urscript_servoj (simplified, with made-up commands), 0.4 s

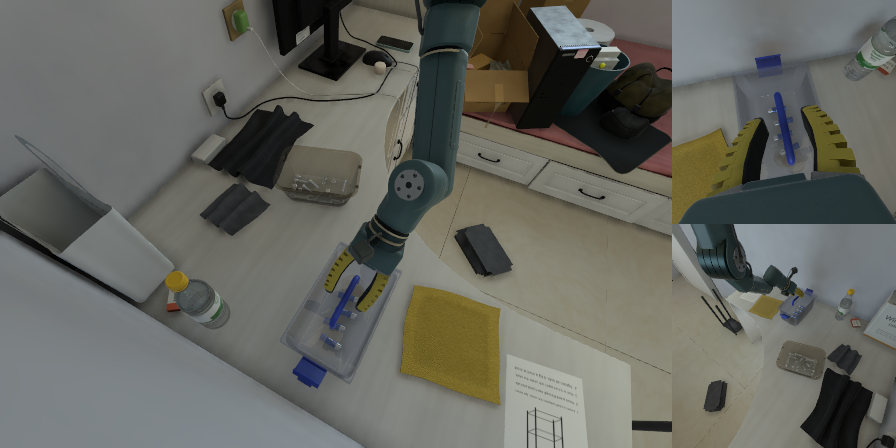R joints -114 -48 26 71 -56 -29 67, 39 229 163, 18 60 -78, 98 -3 20, 47. Torso joints 591. Base. Camera -22 400 687, 23 -48 -85, -89 -45 1
servoj([-1.9826, -0.8448, 0.4507, 1.2411, -0.9792, -0.5094, 1.1698])
rq_move(125)
set_torso([0.591])
set_base([0.000, 0.000, 0.0000])

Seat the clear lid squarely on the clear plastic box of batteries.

servoj([-2.2568, -1.1052, 0.6001, 1.4672, -0.8644, -0.7505, 1.2364])
rq_move(127)
